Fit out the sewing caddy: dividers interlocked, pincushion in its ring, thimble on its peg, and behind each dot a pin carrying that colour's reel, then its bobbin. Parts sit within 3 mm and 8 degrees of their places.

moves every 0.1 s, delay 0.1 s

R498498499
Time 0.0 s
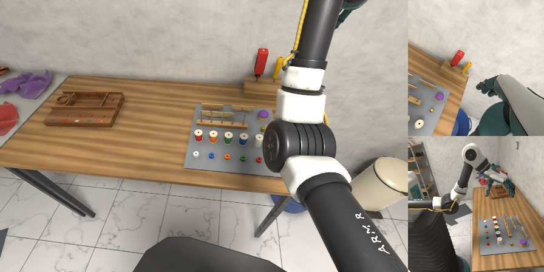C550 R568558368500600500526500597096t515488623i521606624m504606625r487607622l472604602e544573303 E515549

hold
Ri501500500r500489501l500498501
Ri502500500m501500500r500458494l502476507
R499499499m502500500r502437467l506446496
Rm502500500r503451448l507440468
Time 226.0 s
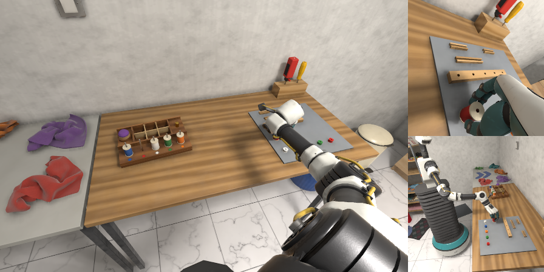C544 R590654414500600500549500587025t515525625i524565626m507565625r490540558l479540552e586599311 E463543

R491480497500497500500t501512497r499501499
R479477495500493500500l500501499
R465477493500489500500r500501499
R453480491500486500500r500502499
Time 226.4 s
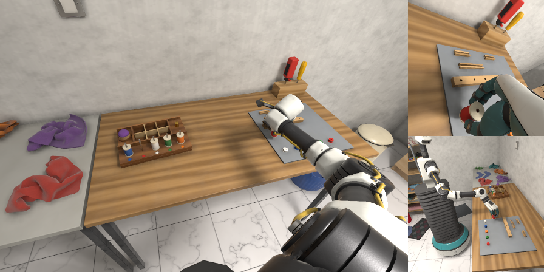C544 R584647413500600501543499590024t515526624i524564626m506565625r490541557l478541551e589595310 E463543

R446484491500484500500
R444486491499483500500
R443488491500483501500
R444489491500482501500
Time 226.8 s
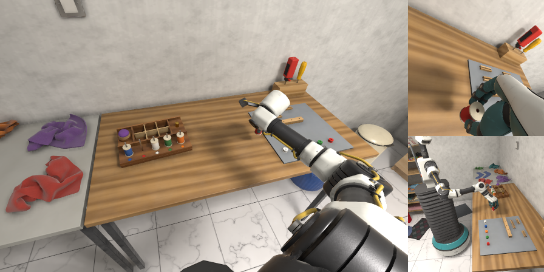C544 R563641410500600500522500598024t515526624i524564626m506565625r490543556l478542551e589596310 E463543

R444490490500482500500
R443490490500482500500
R443491491500483500500
R443490491500483501500
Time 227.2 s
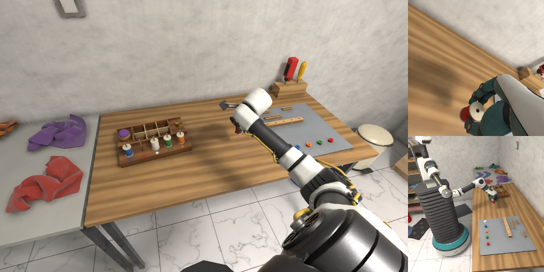C544 R540637406500600501497499600024t515526624i524564626m506565625r490543556l478542551e579605311 E463543

R443490491500483501500
R443490490500483500500
R443490490500482500500
R443490491500482501500
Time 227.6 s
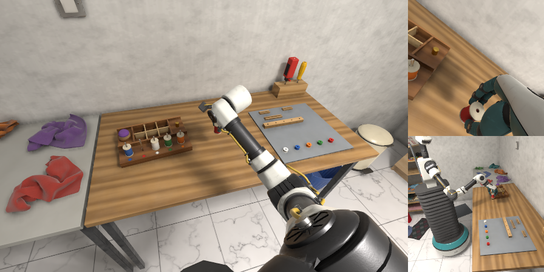C544 R517634403499600501473499596024t515526624i524564626m506565625r490543556l478542551e561615312 E463543

R444491491500483501500
R444491490500483500500
R444490490500483500500
R443489490500482500500
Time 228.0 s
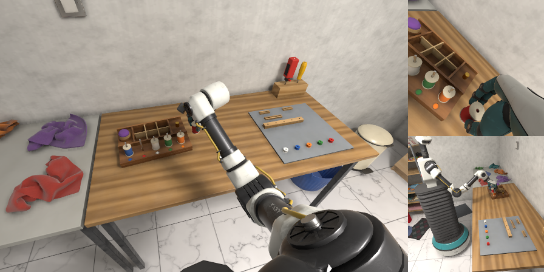C544 R494631399499600500450499587024t515526624i524564626m506565625r490543556l478542551e541618314 E463543

R444490490501483501500
R443490490501483501500
R444492490500483500500
R444492490500482500500
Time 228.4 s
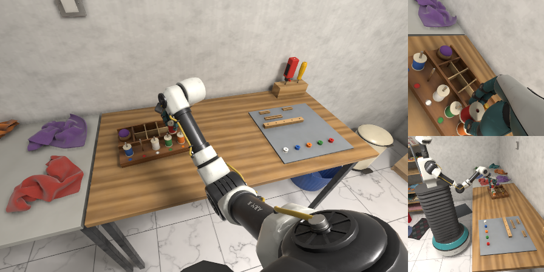C544 R471628396499600500430499572024t515526624i524564626m506565625r490543556l478542551e521615314 E463543

R446495490500483501500
R452497491500485501500
R461501493500488501500
R473505495501492500500
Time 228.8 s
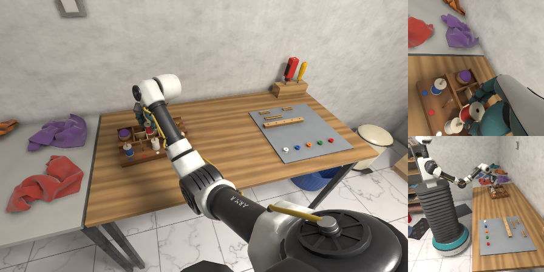C544 R450627392498600499416499554024t515526624i524564626m506565625r490543556l478542551e505608315 E463543

R485506496501496500500
R494503498t500513497
hold
hold
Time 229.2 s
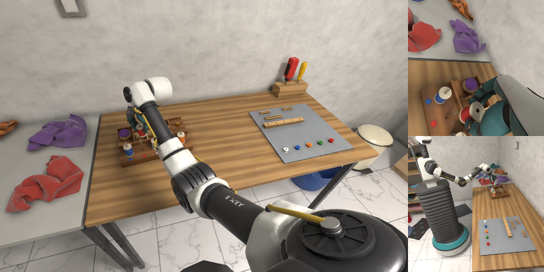C544 R445629392499600500413499549024t514526624i524564626m506565625r490543556l478542551e501605314 E463543

hold
R497500493
R495501489
R495503487
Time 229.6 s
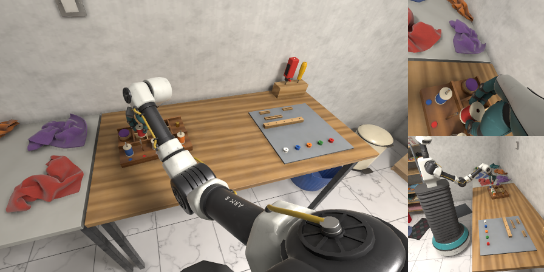C544 R444629390498600500413499549024t514526624i524564626m506565625r490543556l478542551e500606313 E463543

R496503489
R498502493
R499502497
R499502500
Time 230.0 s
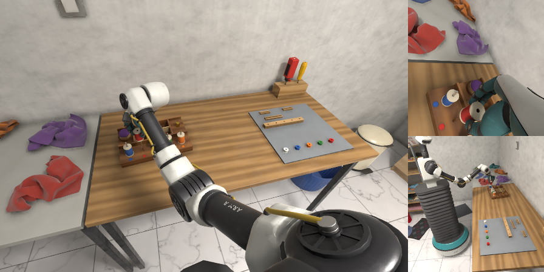C544 R443631387498600500413499549024t514526624i524564626m506565625r490543556l478542551e500608311 E463543

R499502501
R499501500t502512497
R500501498
hold
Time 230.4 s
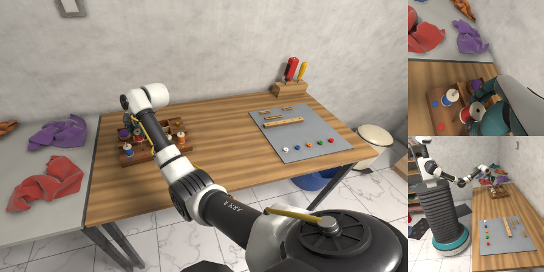C544 R442633388498600500413499549024t514526624i524564626m506565625r490543556l478542551e500608311 E463543

R500499498
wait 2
R500503499
R500509499
R500515499499499500500
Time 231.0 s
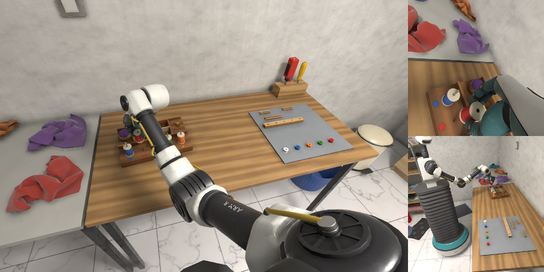C544 R442633388498600500413499549024t514526624i524564626m506565625r490543556l478542551e500609310 E463543

R500518499
R500521499
R500522499
R500519499500501500500
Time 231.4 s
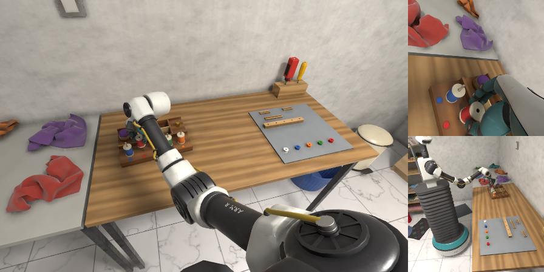C544 R442641388498600499413499548024t514526624i524564626m506565625r490543556l478542551e501610310 E463543

R500515498
R500509498
R500504498t503512497i499492498
R500500499
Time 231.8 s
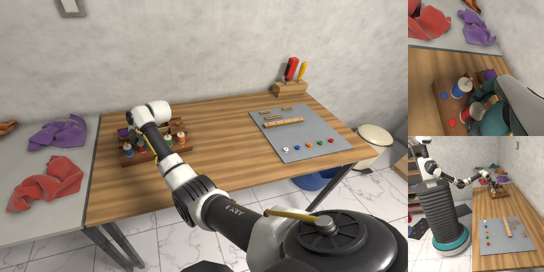C544 R442649388498600498413499549024t514526624i524564626m506565625r490543556l478542551e502611309 E463543

R500499499
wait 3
Rt501510498i499494498m500497499
R500498499t500503500i500498500m500499500
R500497499t500499500i500501500m500501500
R500496499t500497500i500503500m500503500
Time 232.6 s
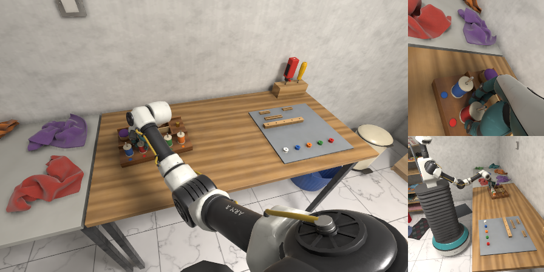C544 R442649388498600499413499549026t515525625i524565626m506566625r490543556l478542551e502611309 E463543

R500491498t500495500i500505500m500505500
R499484498t500491500i500512500m500509500r500498504l500498504
R499474498t500495500i500509500r500499503l500499503
R499466499r500498506l501498506
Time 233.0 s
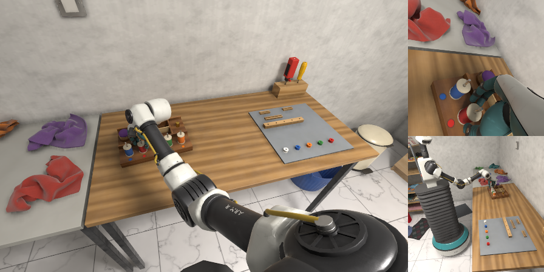C544 R442645388498600499413499549041t515518625i524574626m506573625r490542558l478540553e501611309 E463543

R500465499r500500504
R500472499r500500504l500500503
R500483499r500500502l500500502
Rr500500502
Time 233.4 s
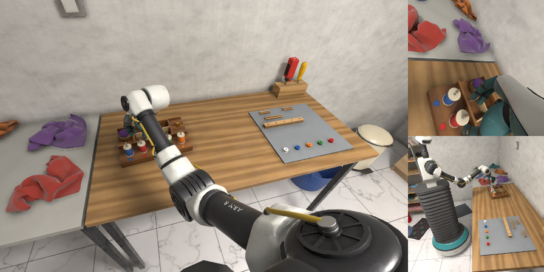C544 R442633388498600499413499549044t515517625i524577626m506576625r490541563l478539558e500608311 E463543

hold
Rr500499501l500500501
Rr500499501
B501497495
B503487481
